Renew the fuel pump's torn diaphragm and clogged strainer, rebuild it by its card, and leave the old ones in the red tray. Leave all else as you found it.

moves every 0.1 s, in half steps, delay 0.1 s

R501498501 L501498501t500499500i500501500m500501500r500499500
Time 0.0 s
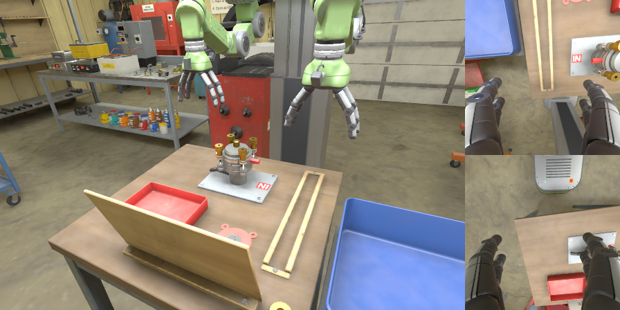C528 R472560460500600500584500446126t518426647i518574647m482574647r482426647e503525525 L550560390500600500416500554126t518574647i518426647m482426647r482574647e581518458

R508500497500498500500t500506500i500494500m500494500r500506500 L509498505t500494500i500506500m500506500r500494500
R519502491500494500500t500512500i500489500m500489500r500511500 L520500511t500488500i500512500m500512500r500488500e509510508
R545502479500486500500t500511500i500489500m500489500r500511500e501500496 L543500518t500489500i500512500m500512500r500488500e518520519
R569504464500480500500t500509499i500490499m500490499r500511499 L569498526t500491500i500511500m500511500r500489500
R590506453500474500500t500506500i500489500m500489500r500511500 L583498531t500494500i500511500m500511500r500489500
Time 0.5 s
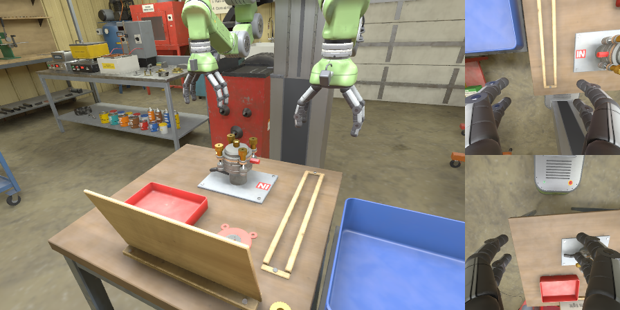C528 R478561456500600501588500453108t518438647i518562647m482562647r482438647e504525524 L557560393500600500416500554108t518562647i518439647m482439647r482561647e583520460

R603508446497470500500t500505500i500489500m500489500r500511500 L586500534t500495500i500511500m500511500r500489500
R601510444499468499500t500506500i500488500m500488500r500512500 L572500529t500495500i500511500m500511500r500489500
R593508447499470499500t500507500i500489500m500489500r500511500 L547500520t500493500i500511500m500511500r500489500
R572506461499478499500t500508500i500489500m500489500r500511500e515496470 L523500511t500492500i500511500m500511500r500489500
R547504476499486499500t500508500i500488500m500488500r500512500e511490483 Lt500491500i500512500m500512500r500488500
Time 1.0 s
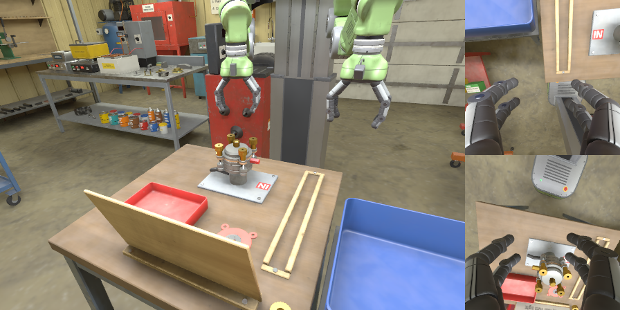C528 R505563442499600500598501478082t518448647i518546647m482546647r482455647e508527515 L575560400500600499416500554082t518552647i518455647m482455647r482545647e590524470

R524500489t500508500i500488500m500488500r500512500e505494491 Lt500491500i500512500m500512500r500488500
R507500498499498499500t500509500i500488500m500488500r500512500 Lt500491500i500512500m500512500r500488500
R500498503t500509500i500488500m500488500r500512500 Lt500492500i500512500m500512500r500488500
Rt500511500i500495500m500495500r500505500 L500498503t500490500i500506500m500506500r500494500
Rt500512500i500494500m500494500r500506500 Lt500488500i500506500m500506500r500494500
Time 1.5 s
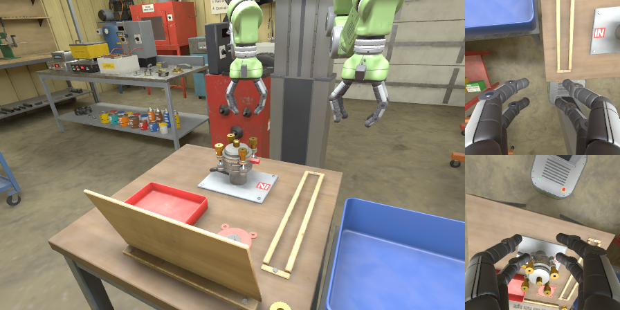C528 R509563439500600500598500483051t518461647i518529647m482529647r482472647e510525512 L575560400500600500416500554051t518539647i518472647m482472647r482528647e590523471

Rt500512500 Lt500488500
Rt500505499i500490498m500490498r500510498 Lt500495499i500510498m500510498r500490498
R499498504t500518494i500471489m500471489r500528489 Lt500483494i500527489m500527489r500473489
Rt500503499i500496499m500496499r500504499 L500498506t500495499i500505499m500505499r500495499
Rt500500501i500508502m500508502r500492502 Lt500500501i500492502m500492502r500508502
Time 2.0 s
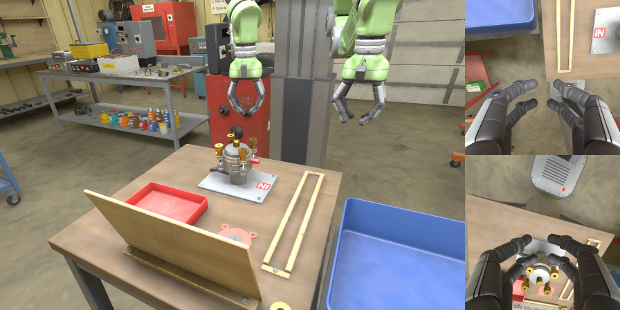C528 R509563440500600500598500483010t518482644i518508641m482508641r482492641e510525513 L575560400500600500416500554010t518518644i518492641m482492641r482508641e590523471

L500498503
hold
hold
L499498501
L494500503499500501500
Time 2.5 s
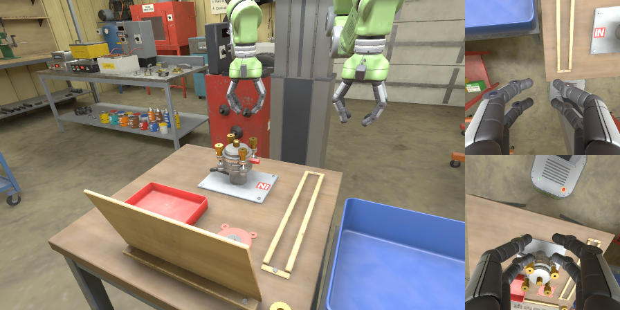C528 R509563440500600500598500483031t518476646i518524646m482524646r482477646e510525513 L575560400500600500416500554031t518524646i518477646m482477646r482523646e590523471

L489500503499500504500
L483502501497500506500
L477504498497500509500
L473504497496500510500
L469504495495500512500e500506503
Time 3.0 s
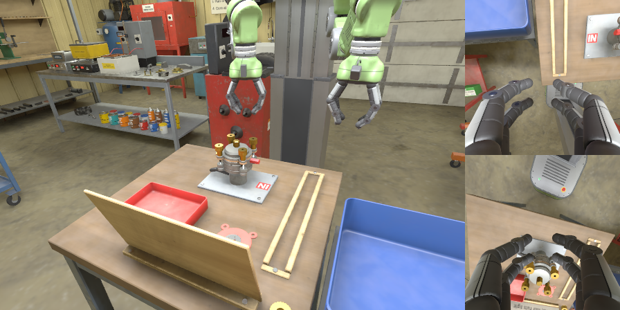C528 R509563440500600500598500483031t518476646i518524646m482524646r482476646e510525513 L570561399495600498416496554032t518524646i518477646m482477646r482523646e590525471

L464506494493498513500e499504504
L460508496493500513500e499506504
L457508493491500513500e499508504
L456508489488500513500e499510507
Re499498499 L454510487485502513500e499516510
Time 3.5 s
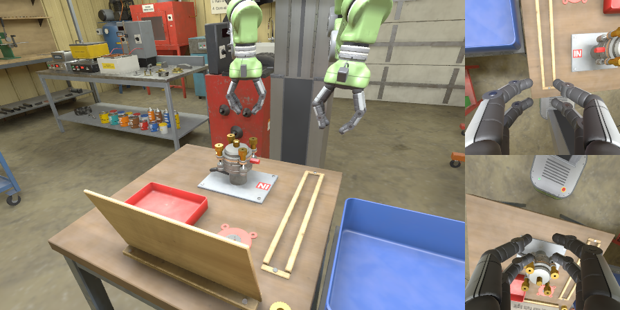C528 R509563440500600500598500483031t518476646i518524646m482524646r482476646e510525513 L560563396484598491416491554032t518524646i518477646m482477646r482523646e590526472

Re500496500 L456512486482502511500e499518513
L458516483478502509500
L460518482473504505500e502520521
L464516480469506501500
Re500498500 L468514478463510498500e507522528
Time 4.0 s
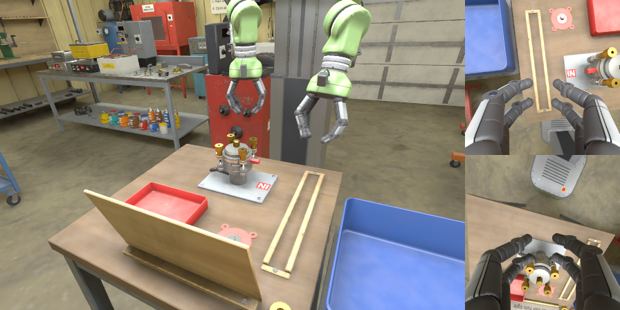C528 R509563440500600500598500483031t518476646i518524646m482524646r482476646e510525513 L547568389476593470419498558032t518524646i518477646m482477646r482523646e590532476

L472512477459512494500
L478508477454514490500e514522535
L484502474449516488500
L491494472446520482500
L496490472444522478500e521518536
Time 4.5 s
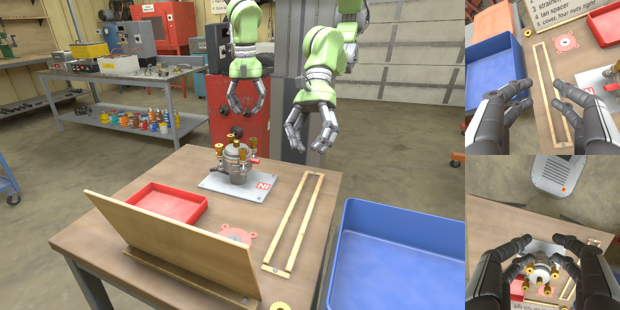C528 R509563440500600500598500483031t518476646i518524646m482524646r482476646e510525513 L541569381479575437430533563032t518524646i518477646m482477646r482523646e593539485

L503488473441522475500
L510488474441524469500
L513490477442526465500e521516533
L509494484445528465500
L498500496449530469500
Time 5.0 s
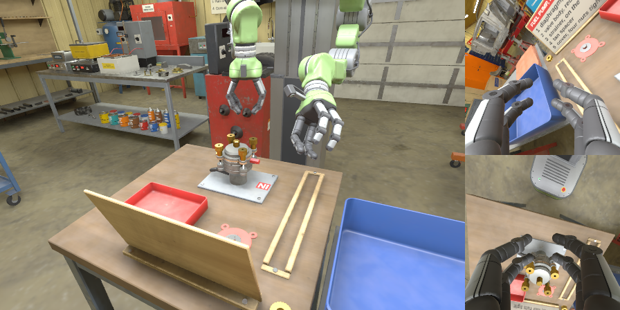C528 R509563440500600500598500483031t518476646i518524646m482524646r482476646e510525513 L543565373478544413457576549032t518524646i518477646m482476646r482523646e597543492

L483500509453532478500
L465496522454536487500
L450484536458536501500
L442466547462536517500
L445444556463534531500
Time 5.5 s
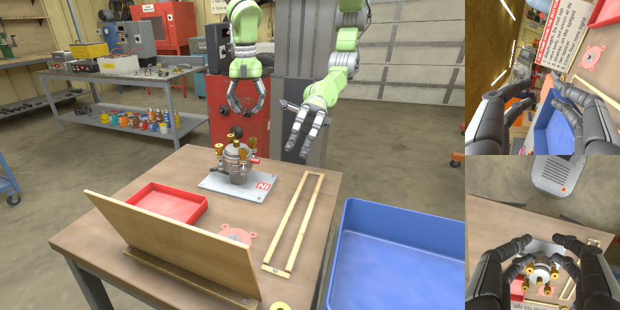C528 R509563440500600500598500483031t518476646i518524646m482524646r482476646e510525513 L534562378454510412479595522032t518524646i518477646m482476646r482523646e601547499

L461424559463526545500e512518511
L484408556465518555500
L516402548468506561500
L551402534471496569500
L587408513477486577500
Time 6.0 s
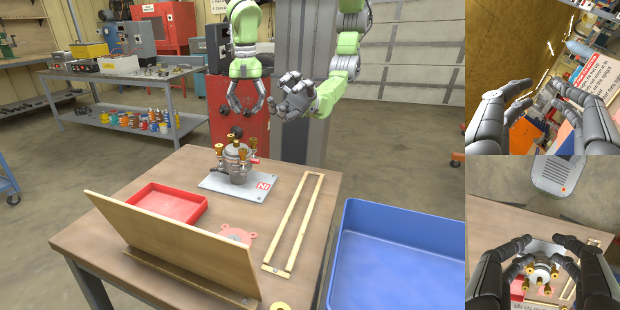C528 R509563440500600500598500483031t518476646i518524646m482524646r482476646e510525513 L532536393452454425435576495032t518524646i518476646m482476646r482523646e605551502

L620420489485476584500
L649438469492468594500
L674464454496462603500
L689498450501458610500
L687532453503458615500e458496445
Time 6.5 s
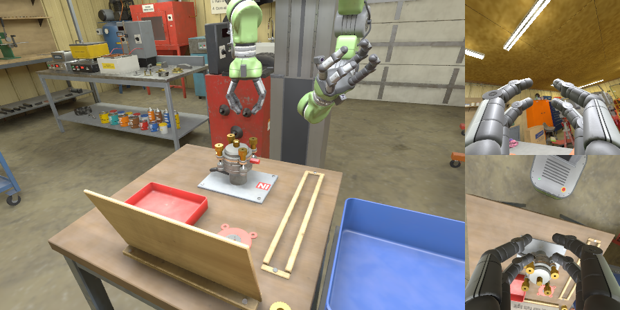C528 R509563440500600500598500483031t518476646i518524646m482524646r482476646e510525513 L569522387518434427406510468032t518524646i518476646m482476646r482523646e601553498

Re500506497 L668562460504458616500
L636584471504458613500
L603598481502458609500
L568602489504460605500
L534604496505464600500
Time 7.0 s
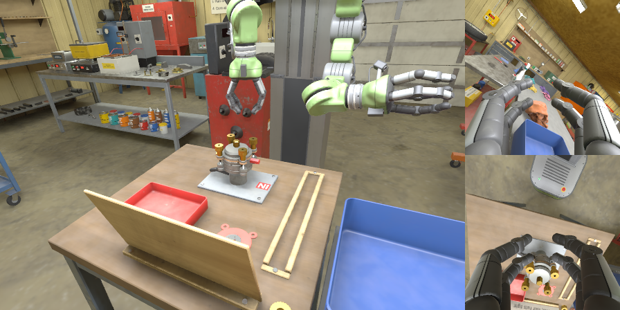C528 R509563440500600500598500483031t518476646i518524646m482524646r482476646e510525513 L609544379585492449457433440032t518524646i518476646m482476646r482524646e592553482

L504596501505466595500
L479584505507468589500
L456568506508470582500
L441554508508472576500
L434536507509476569500
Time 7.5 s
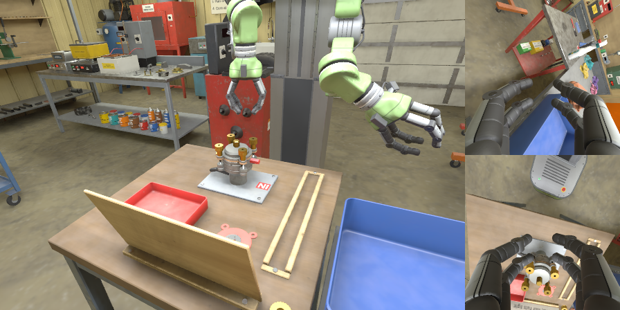C528 R509563440500600500598500483031t518476646i518524646m482524646r482476646e510525513 L605570380573563476537433436032t518524646i518476646m482476646r482524646e586549467

L428522507511480565500
L425508507511482559500
L428496507510484553500
L434488507509488546500
L442482506508490541500
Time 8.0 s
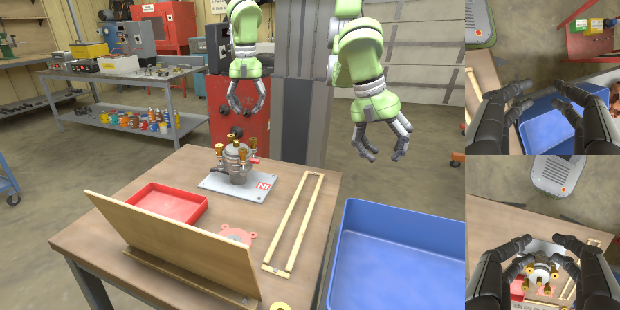C528 R509563440500600500598500483031t518476646i518524646m482524646r482476646e510525513 L584575382531595492576470442032t518524646i518476646m482476646r482524646e585543457

L449478507508492535500
L456478506508494529500
L465480505506496522500
L473484505503496517500
L485488505502498513500
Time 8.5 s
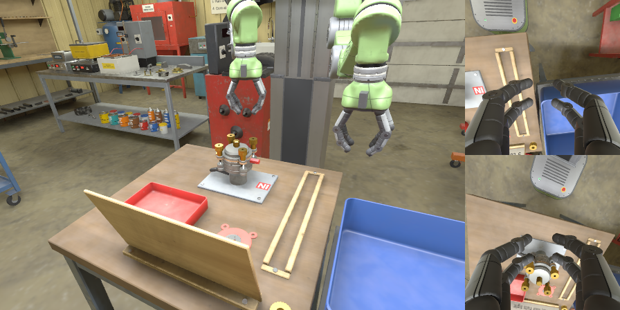C528 R509563440500600500598500483031t518476646i518524646m482524646r482476646e510525513 L571570383504600499584496446032t518524646i518476646m482476646r482524646e585536453

L493494504
hold
hold
hold
B502500501
B509500504
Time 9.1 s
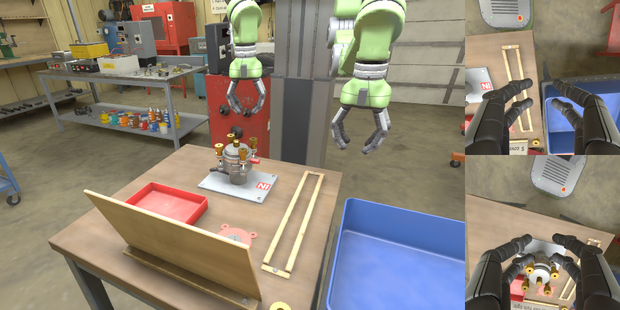C528 R509563440500600500598500483031t518476646i518524646m482524646r482476646e510525513 L569569383500600500584500446032t518524646i518476646m482476646r482524646e586534453

L499498501 B521500508
B533501513
B542501516
B546501518
B547501518
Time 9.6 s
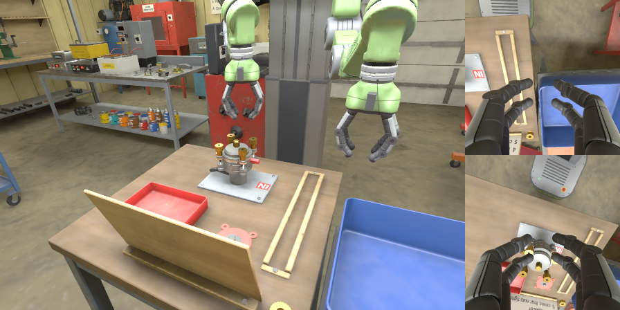C528 R505563424500600500599500487031t518476646i518524646m482524646r482476646e504525499 L568569370500600500586500450032t518524646i518476646m482476646r482524646e582534442

B543501517
B535501515
B525501511
B514500506
hold
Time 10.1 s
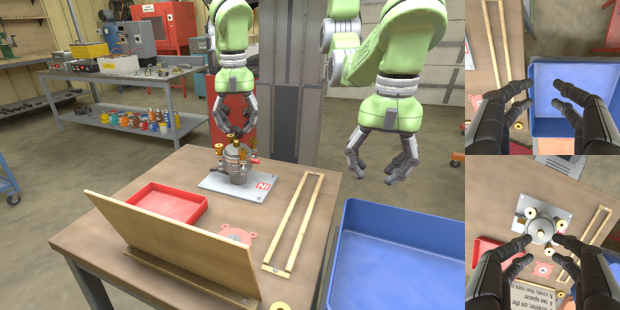C528 R501564404500600500600500492031t518476646i518524646m482524646r482476646e495525478 L566569353500600500589500455032t518524646i518476646m482476646r482524646e576534426

hold
hold
hold
hold
hold
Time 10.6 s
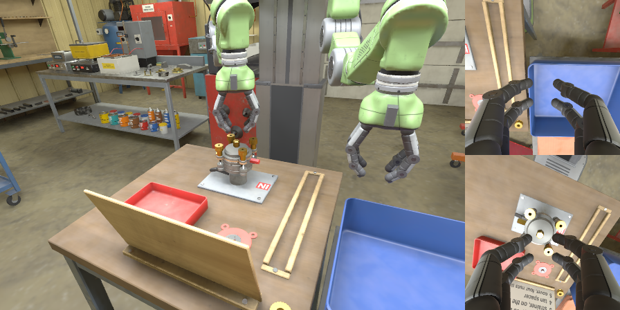C528 R501563405500600500600500492031t518476646i518524646m482524646r482476646e495525477 L567569354500600500589500455032t518524646i518476646m482476646r482524646e576534425

hold
hold
hold
hold
R501502493
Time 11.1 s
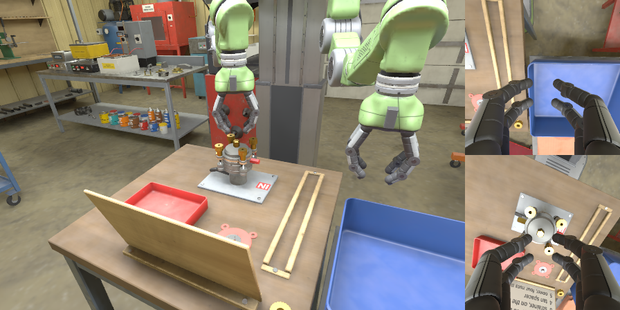C528 R501563404500600500600500492031t518476646i518524646m482524646r482476646e495525477 L566569353500600500589500455032t518524646i518476646m482476646r482524646e576534425

R504506479
R507510460e504496463
R511516447e505494453
R510524452
R507532466
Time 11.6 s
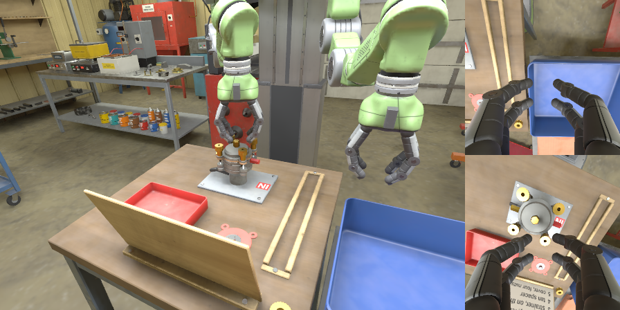C528 R503567394500600501600500492031t518476646i518524646m482524646r482476646e496525469 L566569353500600500589500455032t518524646i518476646m482476646r482524646e576534425

R504536484
R500536497
R500530503
R500518503
R500510503
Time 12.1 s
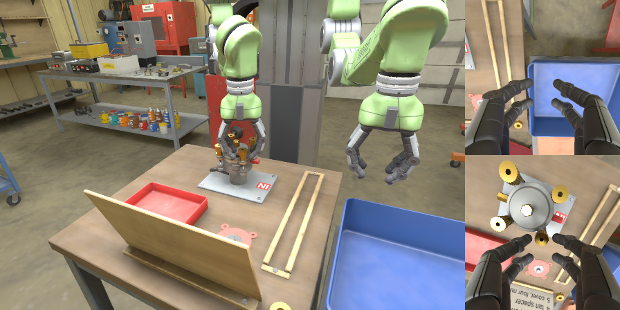C528 R504576391500600501600500492031t518476646i518524646m482524646r482476646e496529465 L566569353500600500589500455032t518524646i518476646m482476646r482524646e576534425

R499502501
hold
hold
R497498503t500502500i500498500m500498500r500502500
Rt500508500i500496500m500496500r500504500
Rt500504500i500496500m500496500
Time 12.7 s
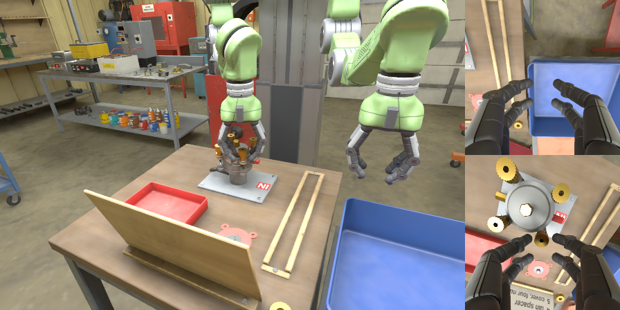C528 R504577391500600500600500492030t518477646i518523646m482523646r482477646e496530466 L566569353500600500589500455032t518524646i518476646m482476646r482524646e576534425

Rt500504500i500496500m500496500r500504500
Rt500504500i500496500m500496500r500504500
R499500501499496499500i500496500m500496500r500504500
R501500501499484499500t500499500i500496500m500496500r500504500
R504498504500468500500t500509496i500486495m500487495r500513495
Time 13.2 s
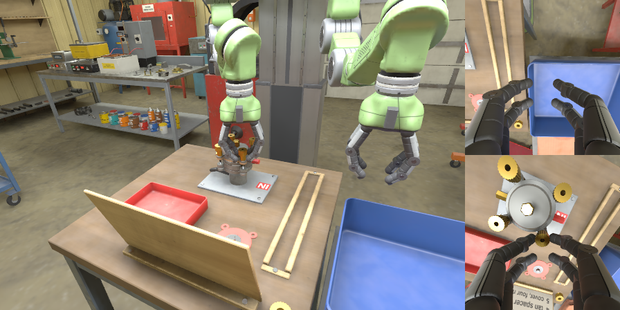C528 R504577390500600500600500498019t518483647i518518647m482517646r482484646e496530466 L566569353500600500589500455032t518524646i518476646m482476646r482524646e576534425

R509498505500448500500t500522489i500469484m500471484r500529484
R510498504500434500500t500532482i500458472m500461474r500538474
R510498507499426501500t500530483i500460474m500472481r500528481
R510498510499424501500t499529484i500461475m500474483r500526483
R509498511500422500500t499527485i500462477m500475485r500525485
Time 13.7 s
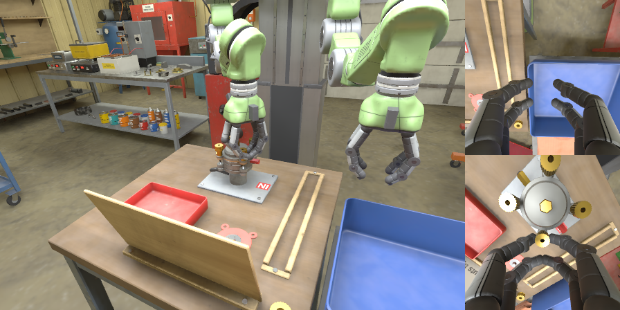C528 R506577391500600499587501549015t519485646i518516646m482505641r482495641e497529467 L566569353500600500589500455032t518524646i518476646m482476646r482524646e576534425

R509498511500428500500t499527486i500463478m500476486r500524486
R506498508500456500500t500526487i500464479m500477486
R502498504500484500500t500525487i500465480m500478486r500523486
R500498503t500524488i500466481m500479487r500521487
Rt500523489i500467483m500480489r500520489
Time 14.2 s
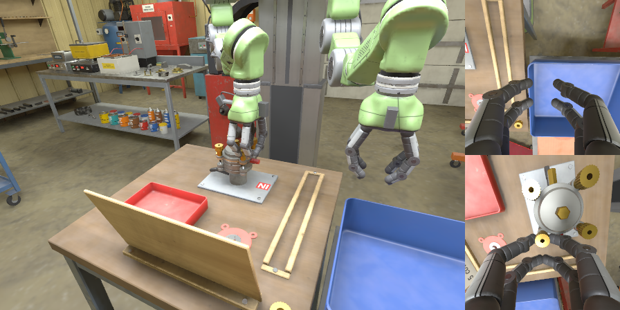C528 R507577392500600500559500581015t519485646i518516646m482505642r482495642e497527468 L566569353500600500589500455032t518524646i518476646m482476646r482524646e576534425

R500496503500500500500t500521491i500470485m500483491r500517491
R500492506500492500500t500518492i500474487m500487493r500514493
R502488507500476500500t499516494i501477490m500489495r500511495
R503488511500438500500t499515494i501479491m500491496r500509496
R503486517500404500500t500515494i501481491m500492496r500508496
R502488521500390500500t500514495i501481492m500493497r500507497
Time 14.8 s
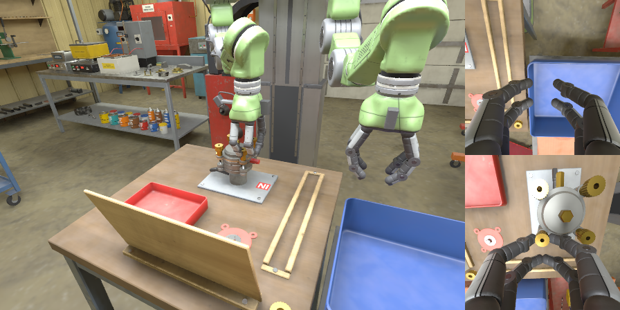C528 R508576393500600500539500592016t518484647i518516646m482505642r482494642e497526469 L566569353500600500589500455032t518524646i518476646m482476646r482524646e576534425

R499492521499384501500t500513494i501482492m500494497r500506497
R495494520499384501500t500512495i501484493m500495498r500505498e498496514
R492490517500392500500t500511496i501486495m500497499r500503499e496510510
R495492512500434500500t500510496i501487495m500498499r500502499
R497494506499476501500i501488495m500499499
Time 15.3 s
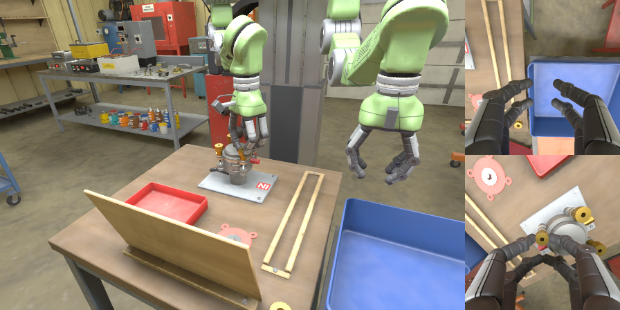C528 R507575398501600500439501579016t519484647i518516646m482506643r482494643e496524474 L566569353500600500589500455032t518524646i518476646m482476646r482524646e576534425

Rt500509496i501488495r500501499
Rt500508497i501489496m500499500r500501500
R500500503500502500500t500506498i501492497m500499500r500500501
R500500503500504500500t500502499i500497499m500499500r500501500
R500500503500514500500t500499500i500501500m500500499r500500499
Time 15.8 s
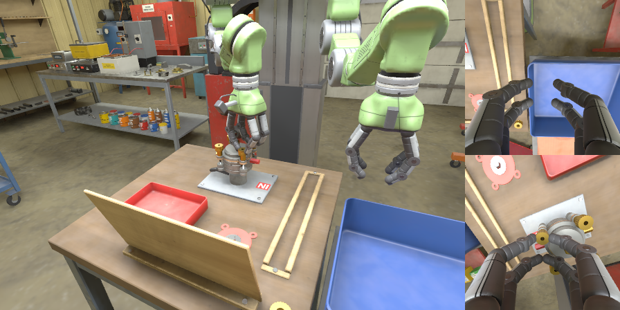C528 R507575398500600500431501573017t519484647i518517647m482507643r482493643e496524474 L566569353500600500589500455032t518524646i518476646m482476646r482524646e576534425

R503500497500554500500t500499500m500501500r500499499
R507498490500596500500t500498500i500502500m500502500r500498500
R505498486500614500500t500498500i500503500m500503500r500497500
R501500484500616500500t500497499i500504499m500504500r500496500
R497500486500616500500i500502500m500504501
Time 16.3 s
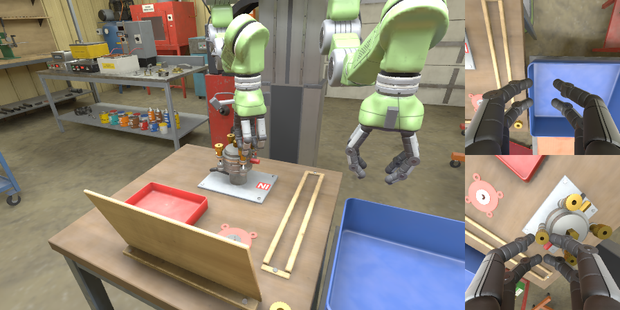C528 R508575396500600500486500599023t519481647i518519647m482509643r482491643e497527471 L566569353500600500589500455032t518524646i518476646m482476646r482524646e576534425

R492498488500616500500t500499500i500501500m500507502r500494502
R488498489499618499500i500499500m500507503r500493503
R485498489499618499500t500501500m500507502r500493503
R484498493500616500500r500495502
R483498498500616500500m500503501
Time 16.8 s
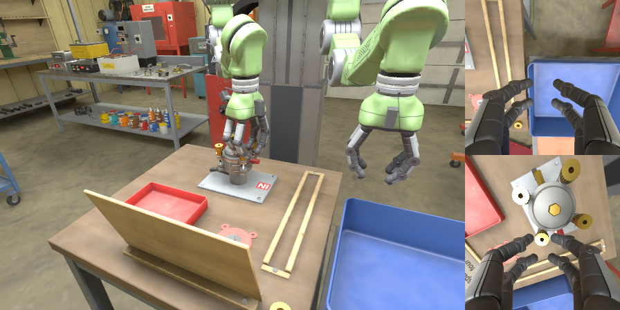C528 R506575391500600499582500557026t519479647i518521647m482517646r482483645e497532466 L566569353500600500589500455032t518524646i518476646m482476646r482524646e576534425

R482500502500618500500
R482498505499616499500r500499500e493504499
R482498508499616499500e493496504
R483498512500616500500e493498507
R488500516501618499500e495502509
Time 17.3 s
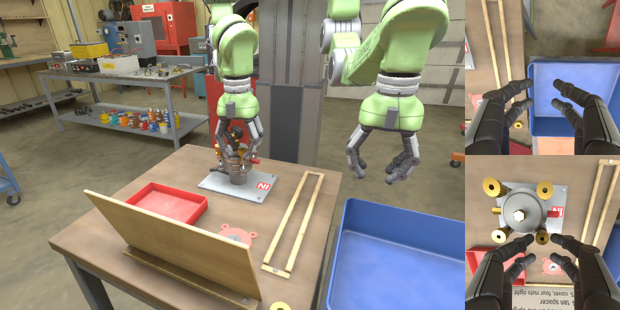C528 R502575391500600499588500452025t519480647i518521646m482520647r482480646e496535465 L566569353500600500589500455032t518524646i518476646m482476646r482524646e576534425

R489498517500616500500e495502512
R494500519500616500500e496500516
R496500519500610500500e499502516
R498498514500568500500e497504509
R499498507500524500500e499502501
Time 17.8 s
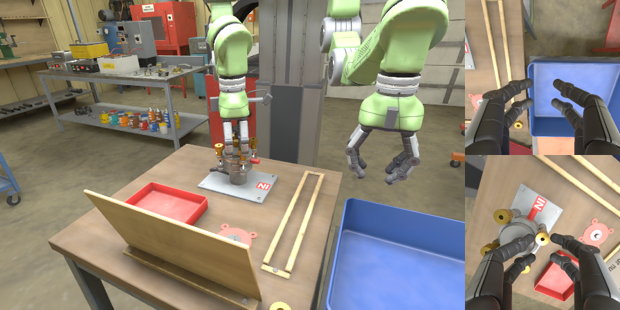C528 R499575395500600500499500400025t519480647i518521646m482520647r482480646e495535469 L566569353500600500589500455032t518524646i518476646m482476646r482524646e576534425

hold
hold
R500500500500494500500t500503500i500498500m500497500r500502500
R500500500499492499500t500505500i500495500m500495500r500504500
R500498500499490499500
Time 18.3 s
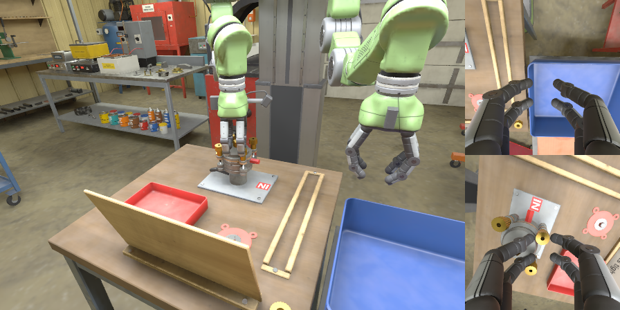C528 R499575396500600500490500401024t519480646i518520646m482520647r482480646e495536469 L566569353500600500589500455032t518524646i518476646m482476646r482524646e576534425

R500498500500480500500t500501500i500496500m500496500r500504500
R501498493500442500500t500506498i500492497m500492497r500507498
R501498487500404500500t500512495i500483493m500484493r500515494
R505498486499388501500t500517492i500476488m500479489r500521489
R509498487499386501500i500477489m500485492r500516492
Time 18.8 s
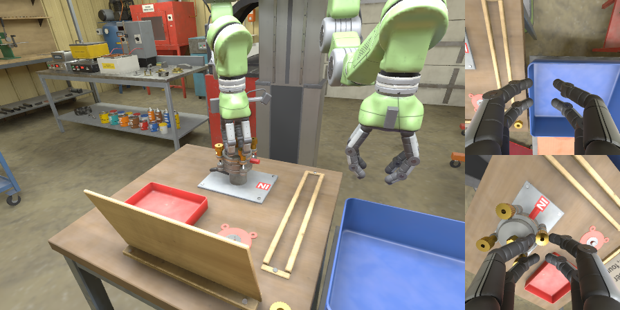C528 R500575394500600500533500406017t519484646i518517646m482509644r482490644e495534468 L566569353500600500589500455032t518524646i518476646m482476646r482524646e576534425

R512498490500384500500t500518492i500476489m500487494r500514493
R514498494500386500500r500513494
R517496497499386499500
R518496501499384499500
R517498505500384500500
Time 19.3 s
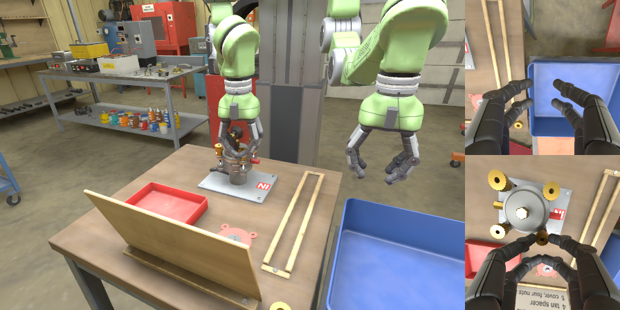C528 R503575391500600500599500485016t519484646i518516646m482505642r482494642e496529466 L566569353500600500589500455032t518524646i518476646m482476646r482524646e576534425

R517498508500384500500
R516498512500386500500
R513498515500386500500
R511498518500386500500
R506498520500386500500
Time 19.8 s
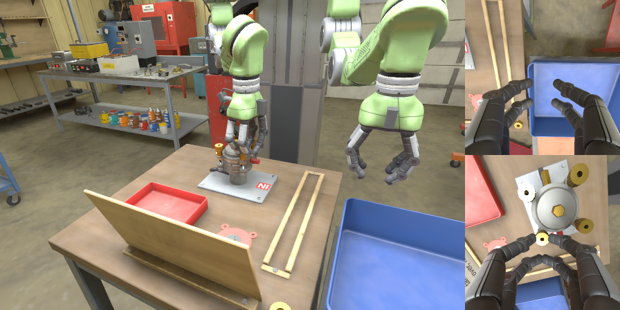C528 R507575392500600500559500581016t519484646i518516646m482505642r482494643e497524468 L566569353500600500589500455032t518524646i518476646m482476646r482524646e576534425

R504498520500384500500
R499498521500384500500e498502517
R495498520500384500500e498512514
R492498517500394500500e496508513
R495498512500432500500
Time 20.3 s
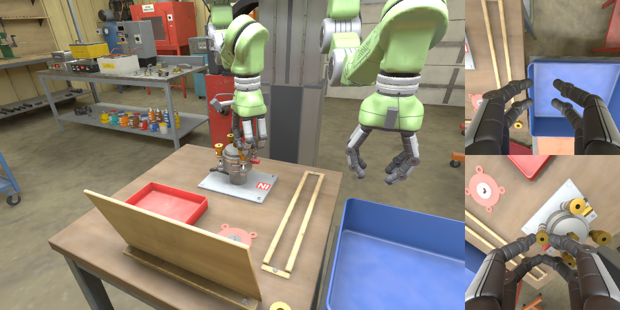C528 R508575397500600500456500590016t519484646i518516646m482505642r482494643e497523473 L566569353500600500589500455032t518524646i518476646m482476646r482524646e576534425

hold
hold
R500498503500500500500
hold
Rt499513495i501481493m500490496r500510496
R500498503500504500500t500505499i500493498m500497499r500504499
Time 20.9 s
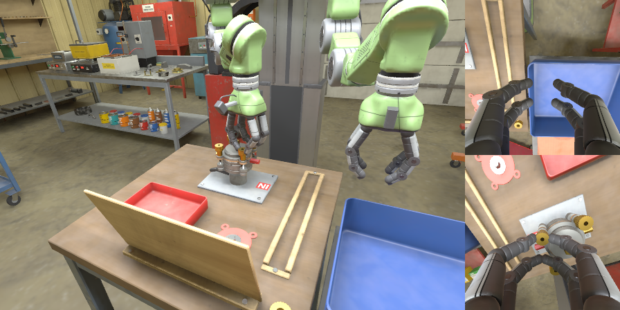C528 R507575398500600500431500573016t519484646i518516646m482505642r482493643e496523474 L566569353500600500589500455032t518524646i518476646m482476646r482524646e576534425

R501498501500516500500t500499500i500501500m500501500r500499500
R506498497500554500500t500499500
R507500490500594500500t500498499i500502499m500502499r500498499
R504500484500612500500i500502500m500502500r500498500
R501498484500616500500t500498499i500503500m500502500r500498500
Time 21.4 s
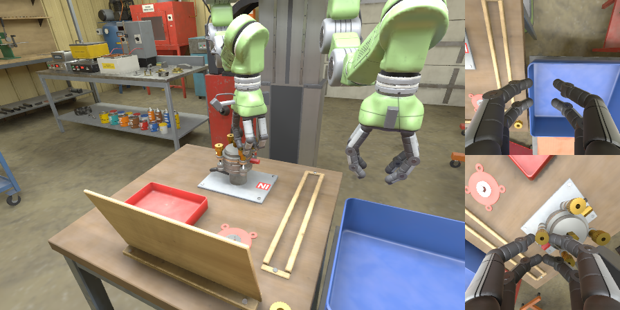C528 R508575396500600500475500597021t519481646i518519646m482507642r482491643e497525472 L566569353500600500589500455032t518524646i518476646m482476646r482524646e576534425

R495498485499618499500
R491498486499618499500t500499500i500501500m500506501r500495501
R490498488500616500500t500500501i500499500m500509503r500493502
R487498491500616500500i500499500m500509503r500492503
R484498493500618500500m500507502
